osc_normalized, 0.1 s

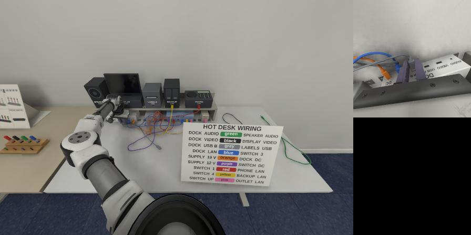R 851 385 29, 19 14 -97, 0 99 14, 16. Base. Head 0 43. Camera 253 0 629, 73 0 -68, 0 -100 0

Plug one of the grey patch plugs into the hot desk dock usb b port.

[0.009, 0.001, -0.001, 0.000, 0.000, 0.000, 1.00, 0.000, 0.000, 0.000, 0.000, 0.000]
